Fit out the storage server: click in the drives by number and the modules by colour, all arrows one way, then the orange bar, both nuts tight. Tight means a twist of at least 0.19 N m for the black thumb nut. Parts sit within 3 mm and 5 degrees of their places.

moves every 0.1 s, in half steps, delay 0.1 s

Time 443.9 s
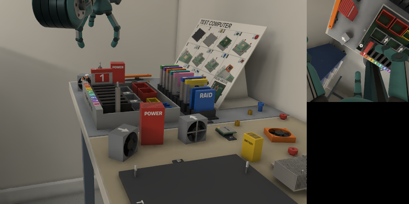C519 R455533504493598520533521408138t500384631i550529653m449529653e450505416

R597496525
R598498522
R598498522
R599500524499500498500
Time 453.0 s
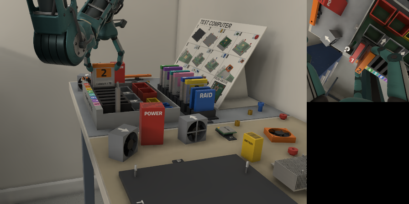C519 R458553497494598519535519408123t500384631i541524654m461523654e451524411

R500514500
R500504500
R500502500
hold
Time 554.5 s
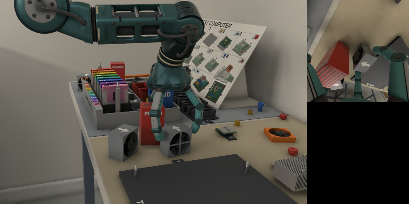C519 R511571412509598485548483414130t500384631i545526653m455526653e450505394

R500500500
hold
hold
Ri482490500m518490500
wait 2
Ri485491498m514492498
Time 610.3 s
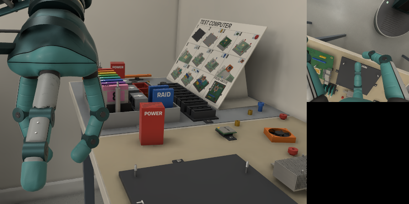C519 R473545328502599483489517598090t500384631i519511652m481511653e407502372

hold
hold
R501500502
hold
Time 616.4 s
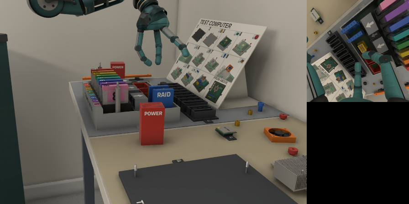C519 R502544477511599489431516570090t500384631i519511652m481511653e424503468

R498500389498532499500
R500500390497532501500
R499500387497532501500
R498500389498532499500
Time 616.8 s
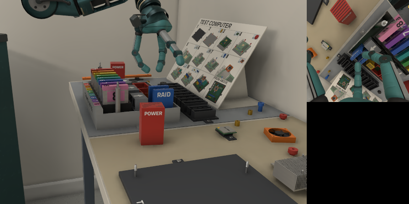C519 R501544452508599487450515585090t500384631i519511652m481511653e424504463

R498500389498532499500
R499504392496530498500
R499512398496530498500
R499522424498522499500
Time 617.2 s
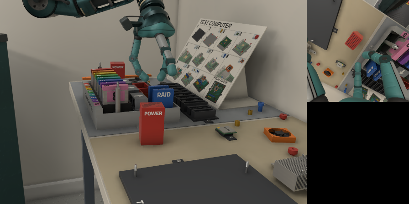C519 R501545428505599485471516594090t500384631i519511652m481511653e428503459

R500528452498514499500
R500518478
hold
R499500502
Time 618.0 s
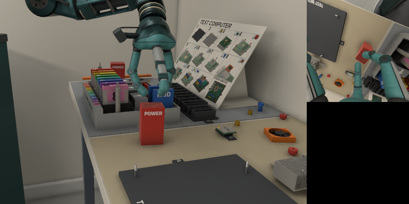C519 R500550416504599483483517597093t500384631i521512652m479512653e431502456

Ri515509500m485509500
hold
hold
hold
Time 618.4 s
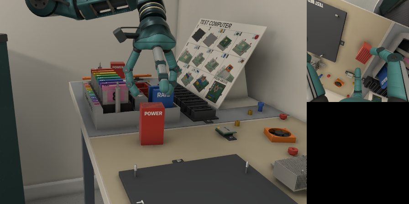C519 R500550416504598483483517597121t500384631i539523653m461523653e431502456

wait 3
R500500500
hold
R501500498
hold
hold
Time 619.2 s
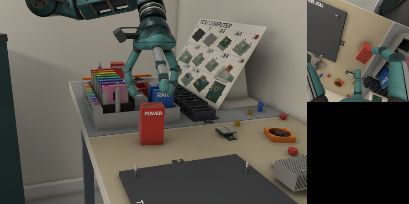C519 R501550416504598483483517597125t500384631i542524652m458524652e431502456

hold
R501516498
R501534498499502502500
R501540498
R500540500500500500500
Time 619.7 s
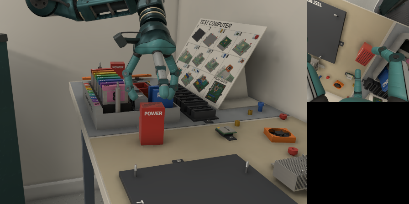C519 R501553415503598483483517597125t500384631i542524652m458524652e431502456

R500536500
R497528501
R500514500
R500506500
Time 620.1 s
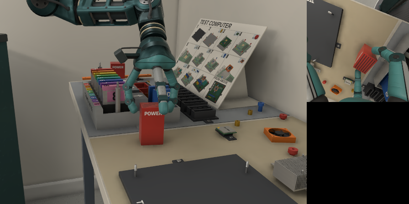C519 R501561415503598483483517597125t500384631i542524652m458524652e432502456

R500500500
hold
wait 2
Ri484491500m516491500
hold
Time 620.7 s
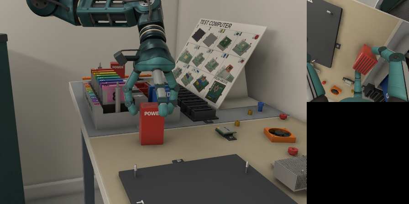C519 R501562415503598483483517597125t500384631i542524652m458524652e432502456

Ri485491500m515491500
Ri485491498m516491498
Ri482490497m518490497
hold
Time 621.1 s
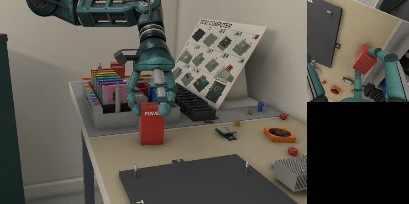C519 R501561416503598483483517597111t500384631i533519654m467519654e432502456

hold
hold
hold
R501476498
R500446500
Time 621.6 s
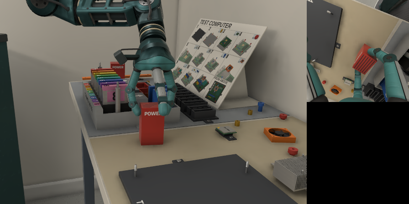C519 R500561416503599483483517597111t500384631i532519656m467519656e432502456

R501426503500498500500
R499420508500496500500
R498418525502488501500
R496424546502478501500
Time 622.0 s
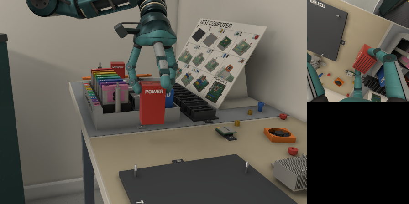C519 R501545417503598483481517597111t500384631i533519656m467519656e431502456

R494446571503464503500
R493466590505454504500
R492482603505448504500
R492494607506444502500
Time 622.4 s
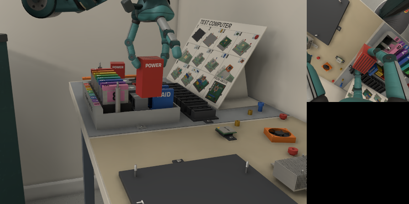C519 R500535433506599486454515587111t500384631i533519656m467519656e427503459

R492498609506442502500
R492500609506444500500
R493500612504444500500
R493500612504444500500
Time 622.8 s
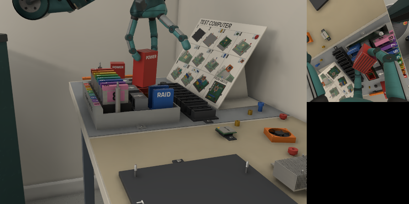C519 R498535457509599492421512560111t500384631i533519656m467519656e419504462

R493498610504444500500
R493498610503442497500
R492500609503442497500
R491500611503444497500
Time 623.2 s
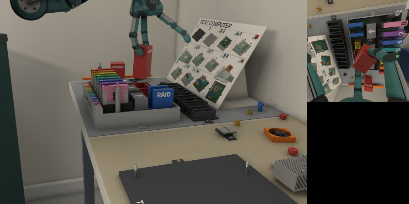C519 R496535481513599497403513522111t500384631i533519656m467519656e416505464

R493502610502444494500
R493510605502446494500
R494530593502452496500
R495548576502462496500
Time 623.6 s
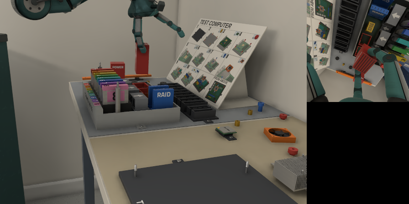C519 R495537505516599503403516481111t500384631i533519656m467519656e416505466

R498554547502476496500
R499546519501490498500
R500526504
R500508500
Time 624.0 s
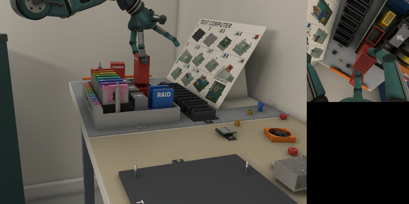C519 R494547514517598506407518467111t500384631i532519656m467519656e415505466

hold
hold
hold
hold
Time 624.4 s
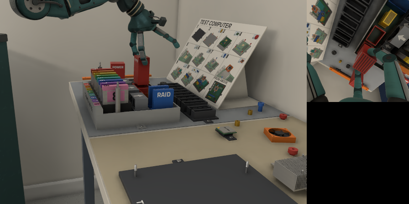C519 R494548514517598506407518467111t500384631i532519656m467519656e415505466

hold
R499498497
R499502497
R499508497
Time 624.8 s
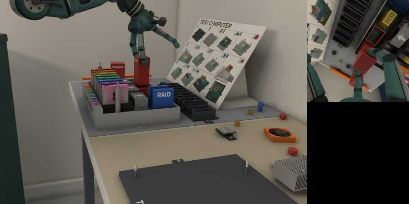C519 R494548513517598506407518467111t500384631i532519656m467519656e415505466

R498514499
R498518499
R498522499
R500524500
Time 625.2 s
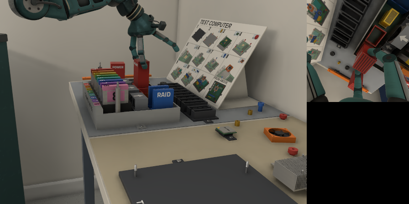C519 R494552513517598506407518467111t500384631i532519656m467519656e415505466

R500524500
R499528497
R498532499
R496536498
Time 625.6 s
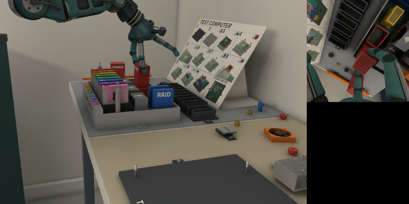C519 R495556513518598507407519467110t500384631i532519656m468519655e415505466

R494542498
hold
hold
R499504497
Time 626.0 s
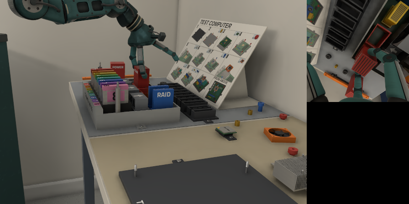C519 R494560513517598506407518467110t500384631i532519655m468519655e415505466

R497492497
R497492497
hold
hold
Ri514508500m489506500
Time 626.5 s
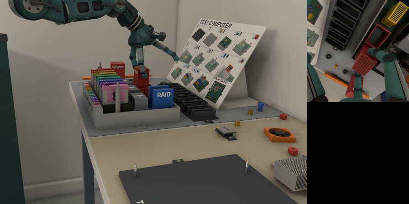C519 R494560513517598506407518467111t500384631i532519656m467519656e414505465

R498494499i519511499m483510499
Ri519511499m481511499
R500500500i507504498m491505498
Ri496498498m503498498
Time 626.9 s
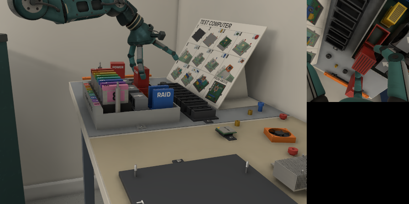C519 R494559513517598506407518467136t500384631i549528655m451528655e414505465

Ri493496498m507496498
Rm506497498
Ri497498499m503498499
hold
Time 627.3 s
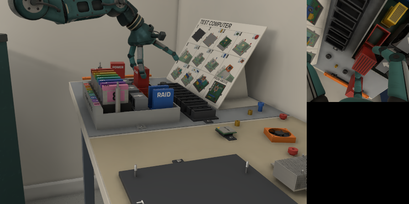C519 R494559513517598506407518467127t500384631i543525653m457525653e414505465

hold
R498484499
R496470498
R491464496
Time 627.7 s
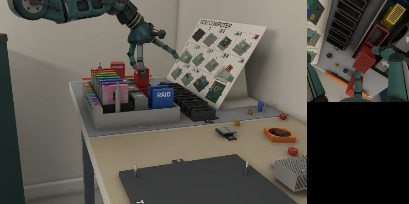C519 R494557513517598506407518467125t500384631i542524653m458524653e414505465

R485468494
R489480495
hold
hold
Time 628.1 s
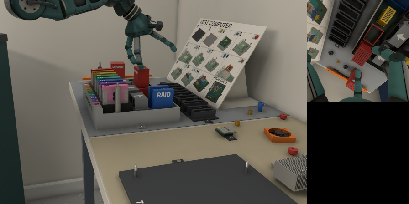C519 R492551512517598506407518467125t500384631i542524653m458524653e413505464

hold
hold
Ri491495500m509495500
Ri485492501m514492501
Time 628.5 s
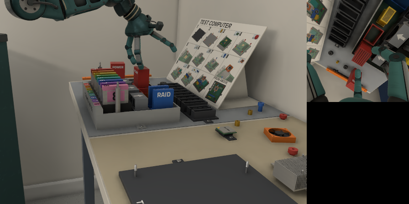C519 R492551512517598506407518467125t500384631i542524653m458524653e413505464

Ri486492501m514492501
Ri485492500m514492500
Ri487492499m514492499
hold
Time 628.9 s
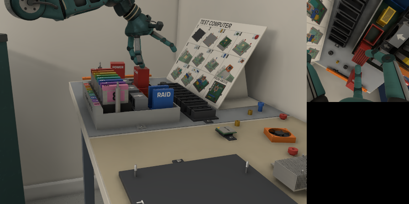C519 R492551512517598506407518467099t500384631i524514654m475514653e413505464

hold
hold
hold
R500506500
R500512500
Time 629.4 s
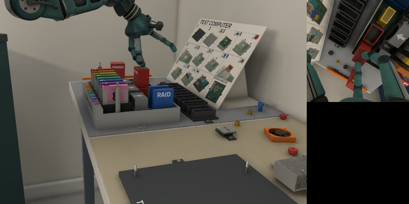C519 R492551512517598506407518467087t500384631i517510653m483510653e413505464

R500516500499500502500
R500518500
R498526499
R498530499m499500500
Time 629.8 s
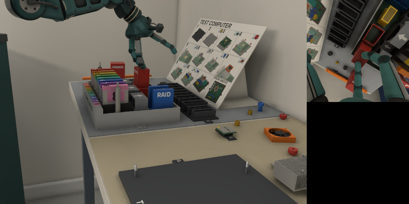C519 R492553512517598506407518467087t500384631i517510652m483510652e413505464

R498528499m499501501
R500528500i500500502m499501502
Ri500500503m499501503
Ri500500504m498501504
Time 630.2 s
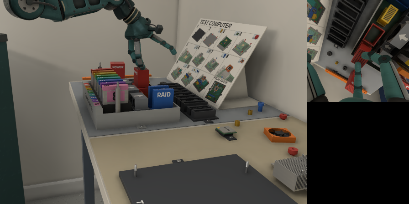C519 R492554512517598506407518467087t500384631i517510651m483510651e413505465

R500524500
R500508500
R498490504
R487482521500502500500i501501498m499500498
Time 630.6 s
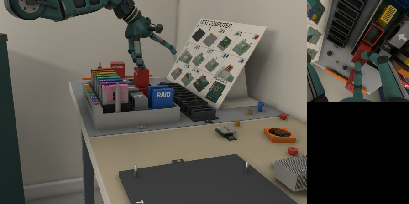C519 R491553512516598506407517467086t500384631i516509654m484509654e413505465

R473480539501504498500i501501497
R457486558501508498500
R447492571500510500500i501500500
R444498577500510500500
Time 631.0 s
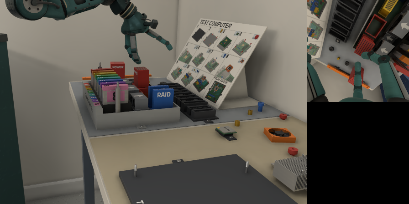C519 R486550520517598505406518470087t500384631i517510652m483510652e413505466

R446502577500508500500m500500501
R450500574502508501500
R453500567501508503500
R461500551501506503500
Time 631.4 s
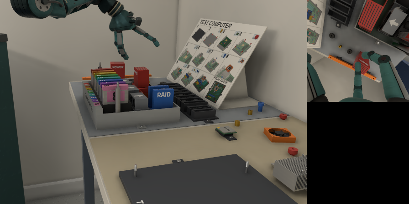C519 R475550536518598504404518477087t500384631i517510652m483510653e415504473

R473500534500504500500
R486500518500502500500
hold
hold
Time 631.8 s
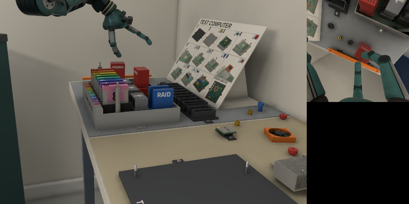C519 R468550544517598503404518480087t500384631i517510652m483510653e415503479

hold
Ri514508500m487508500
hold
Ri514508500m486508500
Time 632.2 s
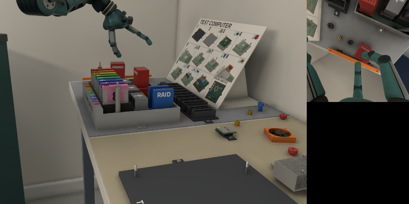C519 R468550544517598503404517480091t500384631i520512653m480511653e415503479

Ri509505500m490506500
hold
hold
hold
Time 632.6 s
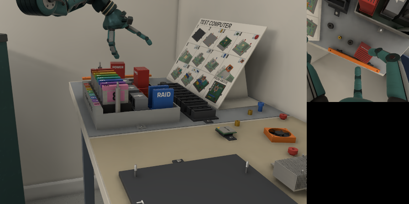C519 R468550544517598503404517480113t500384631i534520653m466520653e415503479

hold
hold
R500516500
R501534498
R501542498
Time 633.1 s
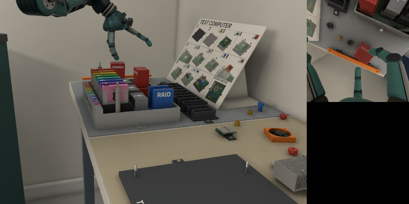C519 R468552544517598503404517480115t500384631i535520653m464521653e415503479

R500540500
R500534500
R500528500
R500516500
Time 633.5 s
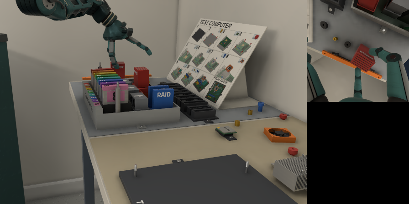C519 R469560544517598503404517480115t500384631i535520653m464521653e415503478

hold
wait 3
Ri486492501m514492500
Ri487492501m514492501
Ri486492500m514492500
